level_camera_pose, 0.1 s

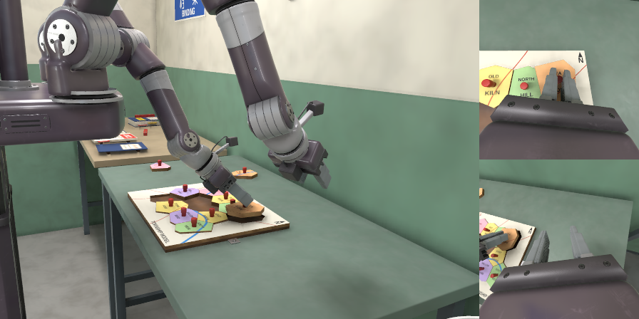R 158 239 800, 47 64 61, 79 0 -61, 42. L 25 365 1011, 70 69 17, 24 -1 -97, 13. Base. Camera 431, 1 25 97, 100 -2 0
R540560450547564561579500439042 L506591503570569517524499403013 B500500500

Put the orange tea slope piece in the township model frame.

L506591503570569517524500403000
